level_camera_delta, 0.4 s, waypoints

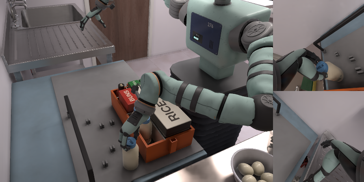R -232 400 1130, 0 100 -1, -94 0 -33, 81, tips 13 -22 96, 18 101 97, 3 101 98. L -18 523 447, 0 100 0, 65 0 76, 32, tips 13 -15 105, 18 -60 106, 3 -58 106. Base. Camera 649, 0 59 81, 100 0 0

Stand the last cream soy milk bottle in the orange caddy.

R500500500t500501501i500500499m500500500 L500484500500500500482t502478495i500514496m501506498 B500500500
